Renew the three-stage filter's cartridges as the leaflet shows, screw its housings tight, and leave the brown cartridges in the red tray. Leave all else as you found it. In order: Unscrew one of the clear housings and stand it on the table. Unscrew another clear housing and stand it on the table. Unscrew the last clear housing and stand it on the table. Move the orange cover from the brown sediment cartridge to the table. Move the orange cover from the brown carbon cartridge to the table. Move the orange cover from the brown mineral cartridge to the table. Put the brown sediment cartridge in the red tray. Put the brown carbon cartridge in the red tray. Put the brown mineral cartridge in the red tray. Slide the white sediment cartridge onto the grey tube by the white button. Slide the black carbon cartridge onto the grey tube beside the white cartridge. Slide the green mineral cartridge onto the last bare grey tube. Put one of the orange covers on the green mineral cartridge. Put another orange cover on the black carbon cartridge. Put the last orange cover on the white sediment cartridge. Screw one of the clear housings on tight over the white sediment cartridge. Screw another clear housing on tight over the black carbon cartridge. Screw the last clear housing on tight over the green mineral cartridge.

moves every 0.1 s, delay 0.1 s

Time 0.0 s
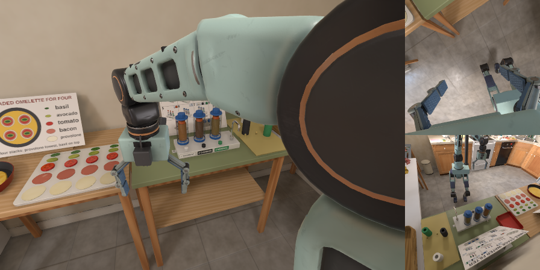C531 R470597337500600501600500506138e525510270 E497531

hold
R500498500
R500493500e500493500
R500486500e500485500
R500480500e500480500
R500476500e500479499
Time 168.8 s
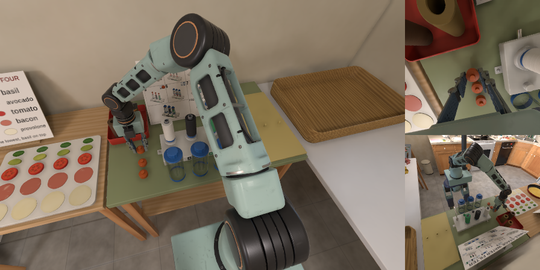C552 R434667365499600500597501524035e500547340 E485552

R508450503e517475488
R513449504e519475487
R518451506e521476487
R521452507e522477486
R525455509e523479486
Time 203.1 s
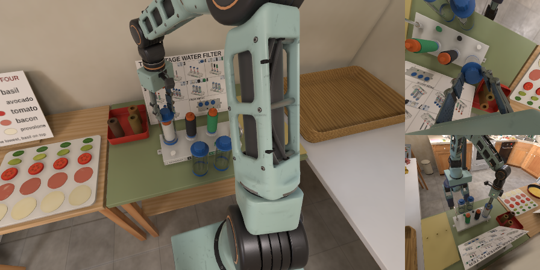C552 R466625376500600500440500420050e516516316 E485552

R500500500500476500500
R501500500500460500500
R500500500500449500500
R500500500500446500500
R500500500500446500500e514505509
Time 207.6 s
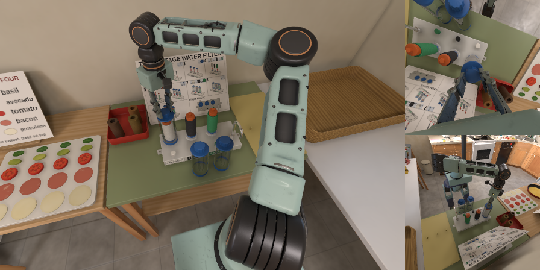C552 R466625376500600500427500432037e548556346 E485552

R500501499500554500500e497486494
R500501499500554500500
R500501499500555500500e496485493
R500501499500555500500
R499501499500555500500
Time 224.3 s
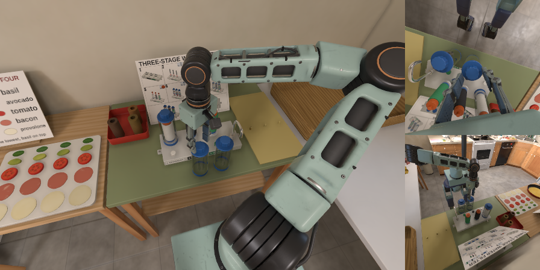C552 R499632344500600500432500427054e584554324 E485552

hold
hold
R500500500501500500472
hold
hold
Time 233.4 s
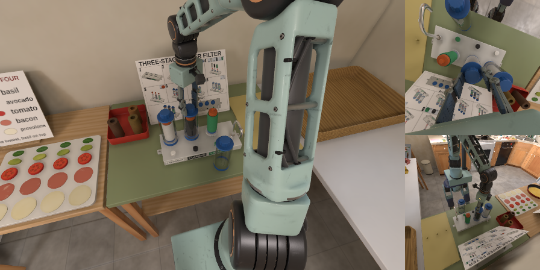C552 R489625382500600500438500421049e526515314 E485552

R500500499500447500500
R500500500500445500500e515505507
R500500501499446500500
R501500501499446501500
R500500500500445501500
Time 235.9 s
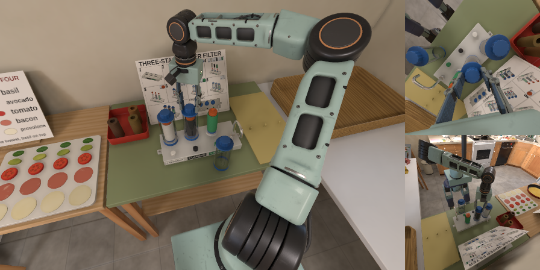C552 R489625382500600500402500519049e563547335 E485552

R500500500500445500500e505518508
R500500500500446500500
R500500500500450500500e503516506
R499500499500468500500
hold
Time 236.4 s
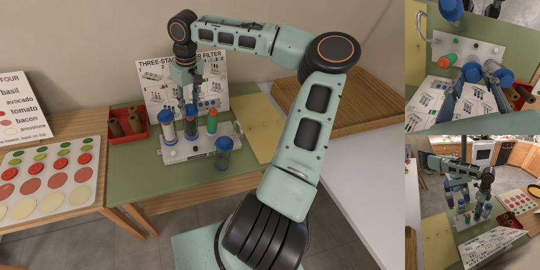C552 R489625382500600500429500429049e566556338 E485552

R500500500
R500500500500500500477
hold
hold
hold
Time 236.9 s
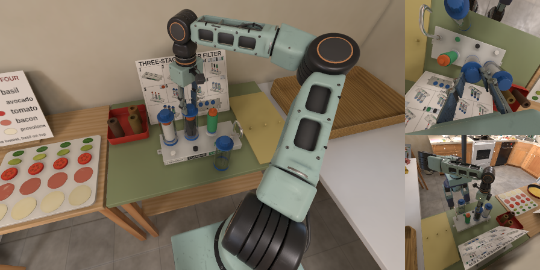C552 R489625382500600500432500427038e566557339 E485552

hold
R500500500
R500500500500501500500
R500500500500507500500
R500500500500516500500
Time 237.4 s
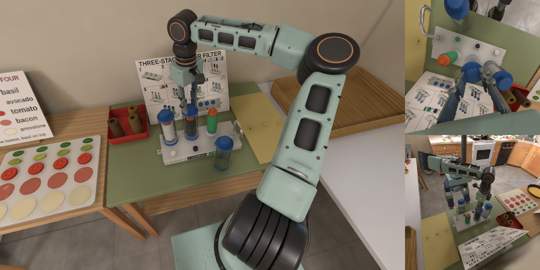C552 R489625382500600500431500428037e566557339 E485552

R500500500500532500500e498492498
R500500500500547500500
R500500500500553500500
R499500500500555500500e494483493
R499500499500554500500
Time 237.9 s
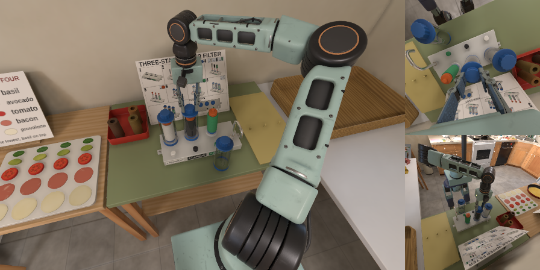C552 R489625382500600500400500496037e564550337 E485552

R499500499500554500500e494484493
R499501499500555500500
R499501499500554500500
R499501499500554500500e491483492
R499501499500555500500
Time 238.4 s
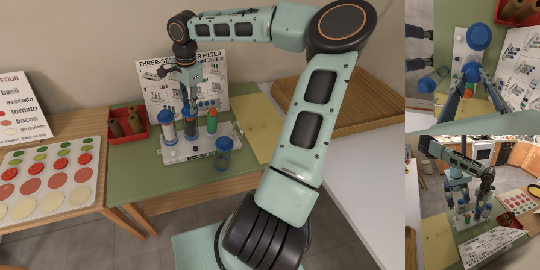C552 R489625382500600500446500584037e560541332 E485552

R499501499500555500500e489483491
R499501499500555500500
R499501499500555500500e486483491
R499501499500555499500
R499501499500555499500e484485492
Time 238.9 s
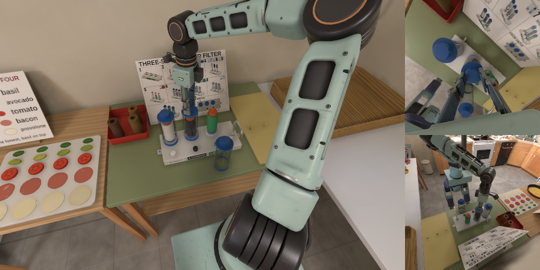C552 R489625382500600500546500589037e554531327 E485552

R499501499500555499500
R499501499500554500500
R499501500500555499500e483488491
R499501500500554499500
R499501499500554499500
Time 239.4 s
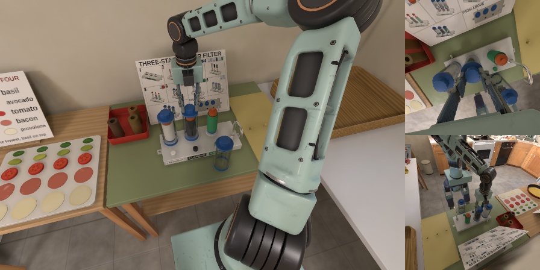C552 R489625382500600500600500505037e545523322 E485552

R499501499500555499500e484491493
R500501499500555499500
R500501499500555499500
R500501499500554499500
R500502499499555499500e486495496
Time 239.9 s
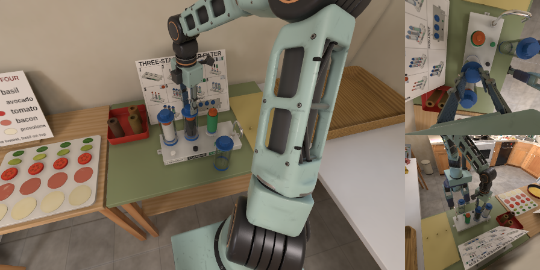C552 R489625382500600501555501417037e536518318 E485552

R500502499499555499500
R500502499499555499500
R500502499499554499500e488497497
R500502499499554499500
R500502499499551500500
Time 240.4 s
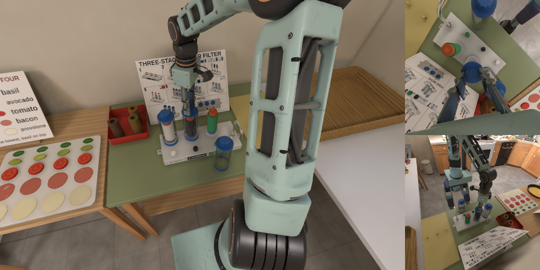C552 R489626383500600501465501406037e529515314 E485552

R500501499499531500500
hold
R500501499499501500500
hold
R500501499499500500513
hold
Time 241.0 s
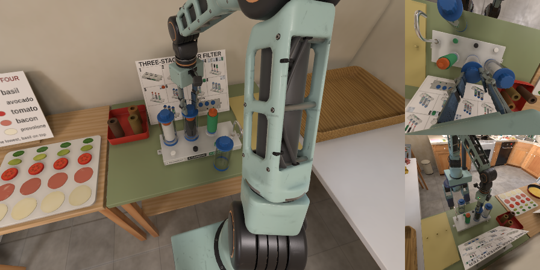C552 R489626382500600501425501434037e525514313 E485552

hold
hold
R500500501500499500500
R500500500500493500500
R500500500500484500500
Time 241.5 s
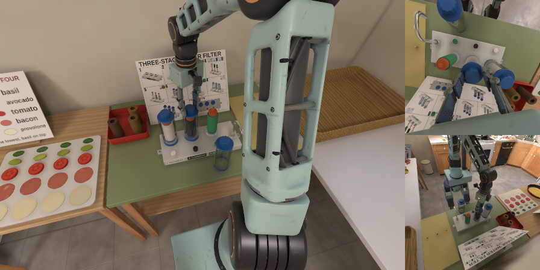C552 R489626382500600500425500434050e525514313 E485552

R500500500500468500500e510503504
R500500500500453500500
R501500500500447500500
R500500500500445500500
R500500500499446500500e515506507
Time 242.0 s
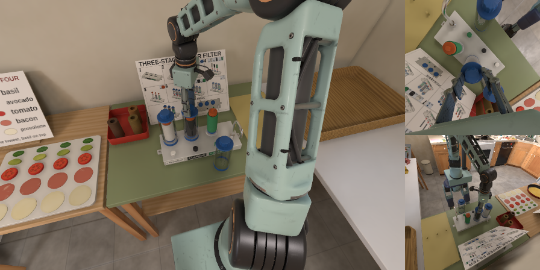C552 R489626382500600500483501401050e529516315 E485552

R500501500499446500500
R500500501500446501500
R499500500500445501500e517508507
R500500500500445500500
R501501500500446500500
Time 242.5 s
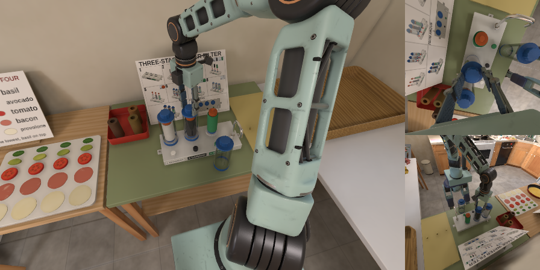C552 R489626382500600500577500436050e538519319 E485552

R500500499499446500500e517511509
R500500500499445500500
R500500501500446500500e517513510
R499500500500445500500
R500500500500445500500
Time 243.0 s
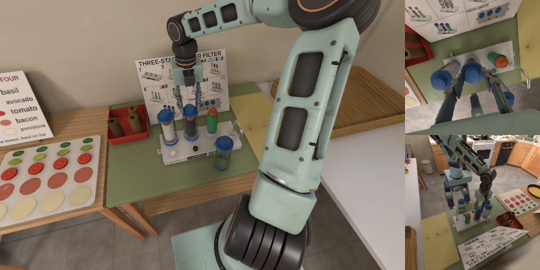C552 R489626382500600500594500534050e547525323 E485552

R500500500500447500500e516515510
R500500500499445500500
R500501500499446500500
R500501500500446500500e514518509
R500500500500446500500
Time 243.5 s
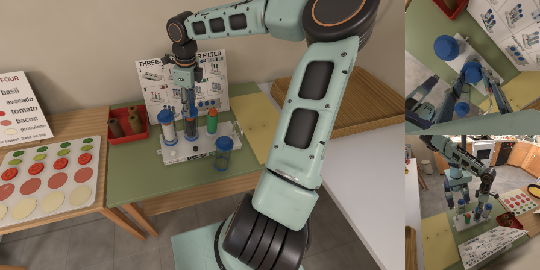C552 R489626382500600500518500598050e555533329 E485552

R500500500500446500500
R499500500500445500500e511519509
R500500500500445500500
R501500501500446500500
R500500500500446500500e508519509
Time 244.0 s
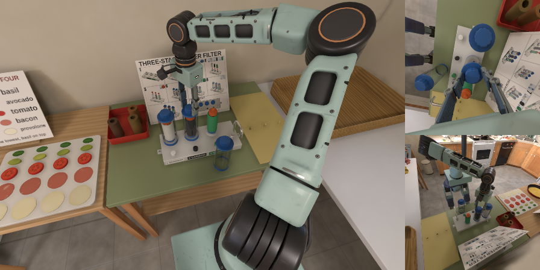C552 R489625382500600500424500565050e561543333 E485552

R499500500500446500500
R500501500500446500500
R500500499500445500500e505518507
R500500500500446500500
R500501501500449500500e502516507
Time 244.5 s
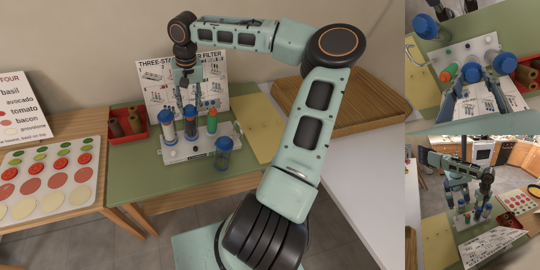C552 R489626382500600500405500467050e565553337 E485552

R500500500500468500500
hold
hold
R499500500500500500476
hold
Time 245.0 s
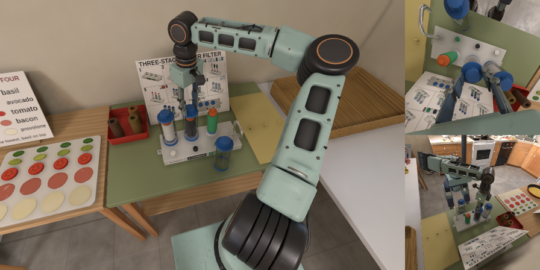C552 R489626382500600500432500427050e566557339 E485552

R500500500
hold
hold
hold
R500500499500501500500
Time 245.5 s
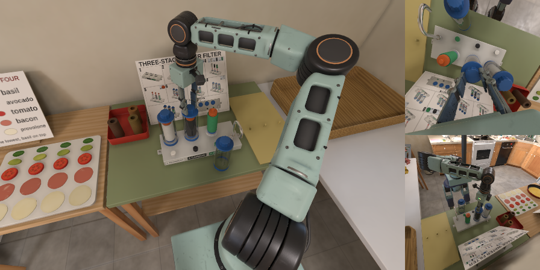C552 R489626382500600500432500427037e566557339 E485552

R500500499500505500500
R500500500500512500500
R500500499500530500500e497493498
R500500499500547500500
R500500499500553500500e495485495
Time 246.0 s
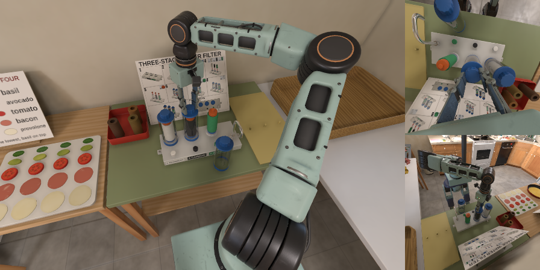C552 R489626382500600501416500445037e566555338 E485552

R500500499500554500500
R500500499500555500500
R499501499500554500500e493483493
R499501499500555500500
R499501499499554500500e492484493
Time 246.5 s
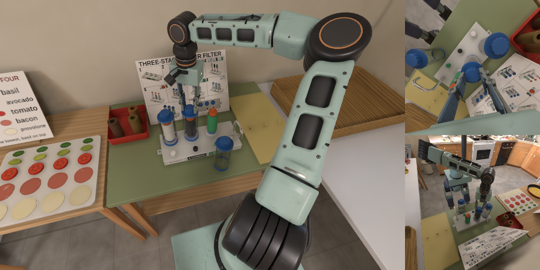C552 R489626382500600501410500544037e562546335 E485552

R499501499500555500500
R499501499500555500500e490483492
R499501499500555500500
R499501499500555500500
R499501499500554500500e487484492
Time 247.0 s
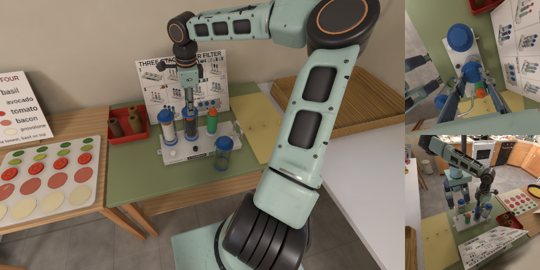C552 R489626382500600500481500598037e557536330 E485552

R499501500500554500500
R499501500500555500500
R499501500500555500500e484486492
R499501500500556500500
R499501500500555500500
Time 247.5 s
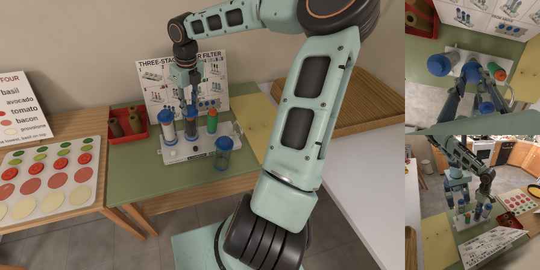C552 R489626382500600500582500558037e549527325 E485552

R499501500500555500500e484489493
R499501500500554500500
R500501500500555500500
R500501500500555500500e484492493
R500501500500554499500
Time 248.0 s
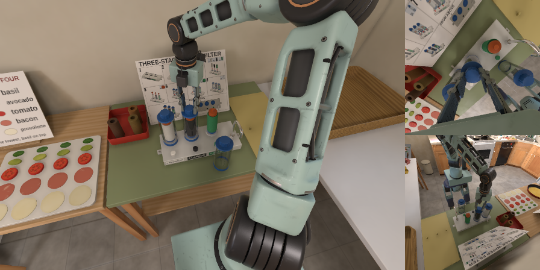C552 R489626382500600500591500458037e540520320 E485552

R500502500500555499500
R500502500500555499500e486495495
R500502500500554499500
R500502499499555500500
R500502499499554499500
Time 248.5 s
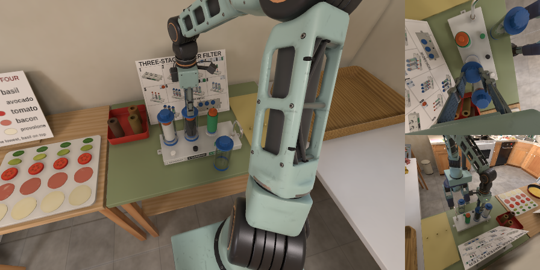C552 R489626383500600501509501400037e532516316 E485552

R500502499499554499500e488497497
R500502499499552499500
R500502499499535500500
R500501499499515500500
R501501498499507500500
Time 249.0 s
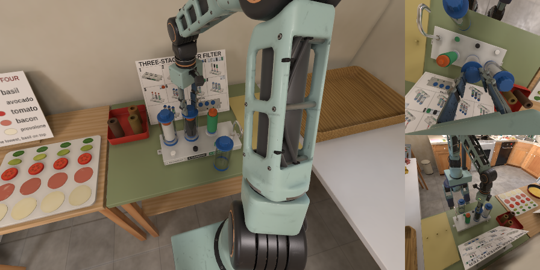C552 R489626383500600501429501430038e525515314 E485552

hold
hold
R500501499500501500516
hold
hold
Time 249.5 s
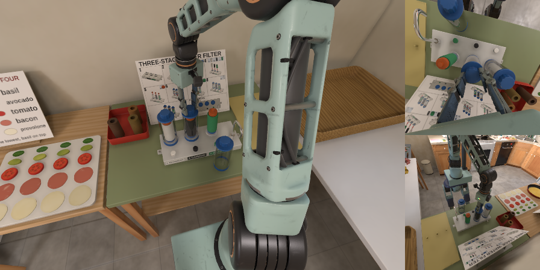C552 R489626382500600501426500433038e525515314 E485552

hold
hold
hold
R500493500500479500500
R500487500500458500500
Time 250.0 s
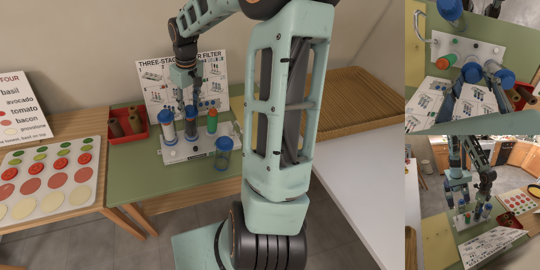C552 R489626382500600500428500431053e525515314 E485552

R501484500500450500500
R501484499499449500500
R503485497499449500500
R505486495500449500500e514498495
R507489493500450500500e516498494
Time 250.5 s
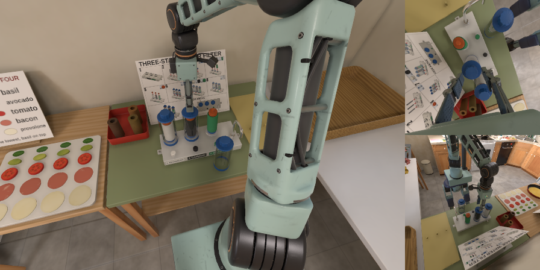C552 R490618381500600500515500401053e530513312 E485552

R510492492500450500500
R511496490499450500500
R511498488499449500500
R511500488499449500500e518499494
R512500489499449500500e520500495
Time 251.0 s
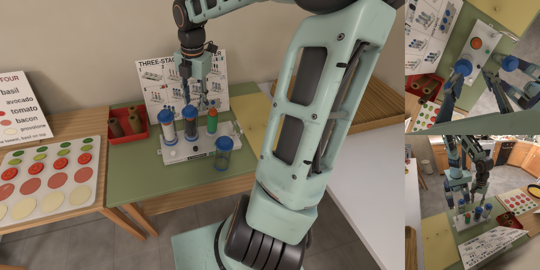C552 R495614376500600501590500456053e538511307 E485552

R513500489499449500500e519501494
R511500489499450500500e518501494
R511500489499450500500e519502495
R512501489499450500500e522504495
R512502489500450500500e524506496
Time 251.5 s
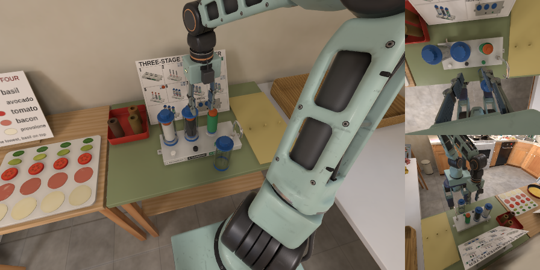C552 R502615370500600500587500549053e548512304 E485552

R511502489500449500500
R511502489499449500500
R511503489499450500500e529514502
R511504490499450500500e532517503
R511505490500450500500e531519503
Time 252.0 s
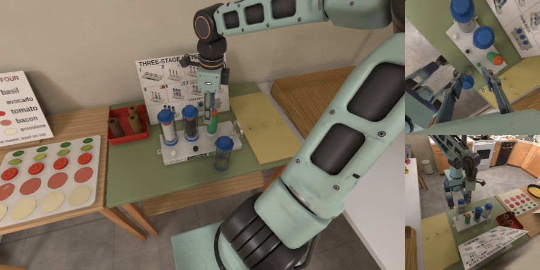C552 R508616364500600500510500600053e563517302 E485552

R511506489500449500500e530521503
R511506489499449500500e530523504
R511506490499450500500e528525505
R511506490500450500500e528526504
R510505490500450500500e526527504
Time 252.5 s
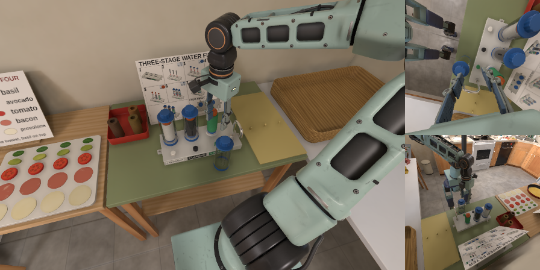C552 R514619358500600500423500564053e580529303 E485552

R510506490500450500500e523528504
R511507490500450499500e522529503
R511507490500449499500
R509508491499450500500
R508509492499453500500
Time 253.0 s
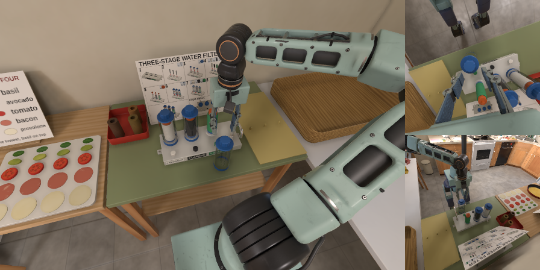C552 R520622352500600501404500473053e593544305 E485552

R505508495500471500500
R502505497
R500502500
R500501500
hold
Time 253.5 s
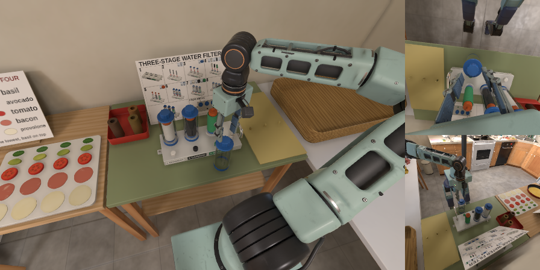C552 R522625350500600500419500441053e598552305 E485552

hold
hold
R500510500
R499519500
R499521500
R500519499
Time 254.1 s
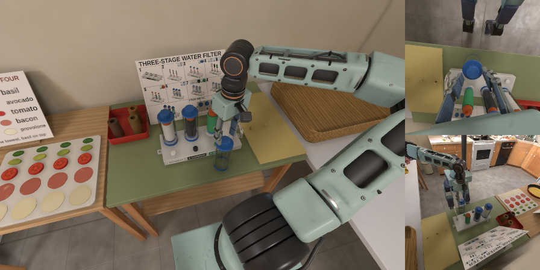C552 R522631350500600500419500442053e598553306 E485552

R500511499e502507503
hold
R500500500
R501500500500499500473
hold
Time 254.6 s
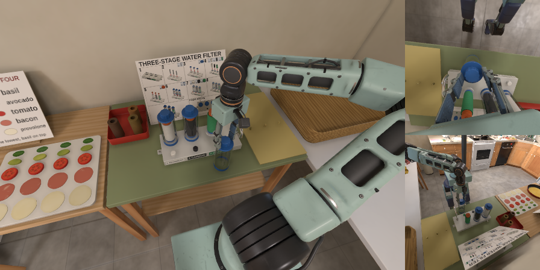C552 R522635350500600500419500442053e598556308 E485552

R500500500
hold
hold
hold
hold
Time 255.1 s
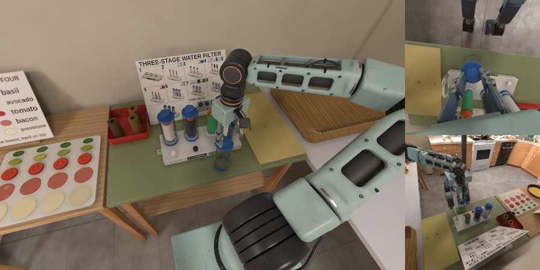C552 R522635350500600500419500441037e598556307 E485552

hold
R500489500
R500477501
R499463505500501500500
R497454511
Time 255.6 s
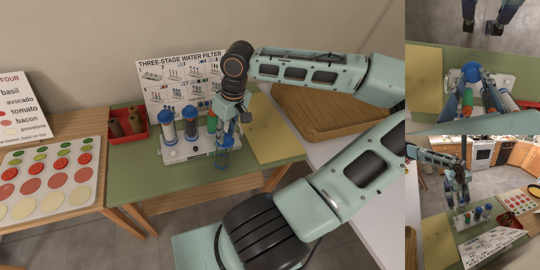C552 R522628350500600500419500441037e598554306 E485552

R495453518e486484507
R493454525e483485512
R493456527e480485514
R493455528500501499500e478484514
R493455528
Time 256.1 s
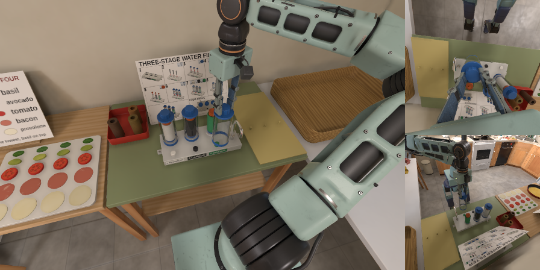C552 R519602362500600499419499442037e590545310 E485552

R492457529
R491465535501501500500
R490476541
R490491541
R491503535
